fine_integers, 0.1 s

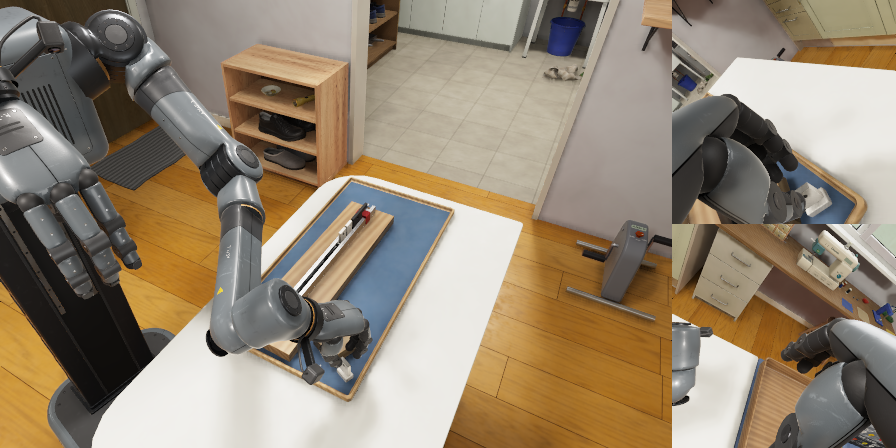R 504 -53 1235, 0 0 -100, 100 0 0, 96, tips 17 -13 122, 29 106 123, 6 107 125, -18 107 121. L 635 197 873, 0 7 -100, -22 -97 -7, 18, tips 16 -29 124, 25 -64 125, 6 -64 125, -13 -40 67. Base. Camera 908 -149 1541, -49 58 -65, 76 65 0
50361,-5273,123538,22209,22214,-6,9600,1686,-1271,12193,2906,10596,12350,560,10700,12461,-1797,10679,12108,63539,19739,87338,-30524,3457,69,1820,1623,-2934,12384,2509,-6446,12476,560,-6363,12510,-1312,-4041,6653,0,0,0

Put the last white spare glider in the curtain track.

50292,-5191,123580,22207,22214,-5,9600,1682,-1267,12195,2905,10594,12350,560,10698,12462,-1797,10677,12109,63543,19782,87035,-30537,3486,18,1828,1628,-2914,12388,2562,-6446,12476,560,-6369,12508,-1324,-4068,6624,3,1,3
